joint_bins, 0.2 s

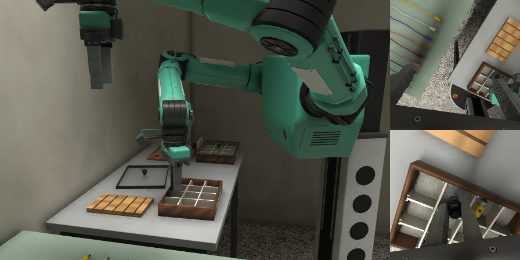R joints 100 -2 -107 93 -81 72 74, 478 134 60, 0 0 -100, 30 -96 0, 17. L joints 124 46 -103 79 111 -106 34, 623 343 374, 0 0 -100, 0 -100 0, 110. Torso joints 556. Camera 508 1000 419, -10 -97 -22, -99 10 -1

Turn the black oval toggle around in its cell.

130 127 125 128 131 125 197 0 128 128 128 128 128 128 128 255 128
